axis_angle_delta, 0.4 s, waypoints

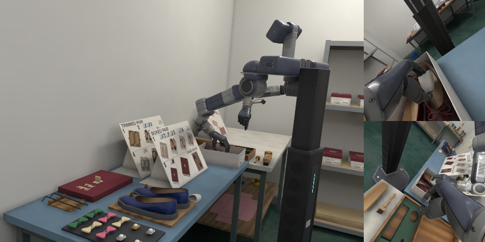R 406 -257 203, 4 -9 -99, -40 91 -10, 4, tips 15 33 125, 16 60 126, 6 43 74, -10 40 66, -22 39 60. L 398 -5 70, -21 -8 -97, 91 35 -22, 44, tips 14 -14 125, 23 -74 125, 6 -72 126, -10 -41 61, -22 -40 55. Base. Camera -727 1454 553, 70 -69 -16, -69 -72 6

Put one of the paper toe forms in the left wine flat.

right position: 0.0 0.0 0.0; rotation: -0.98 -0.20 -0.01 0.1; gripper: 0.4; thumb: 0.0 0.0 0.0; index: 0.0 0.0 0.0; middle: 0.0 0.0 -0.1; little: 0.0 0.0 0.0
left position: 0.0 0.1 -3.8; rotation: 0.71 0.16 0.68 0.1; gripper: 2.9; thumb: 0.1 -0.6 -0.1; index: 0.1 0.3 0.0; middle: 0.0 0.2 0.0; ring: 0.0 0.0 0.0; little: 0.0 0.0 0.0
base: 0.0 0.0 0.0
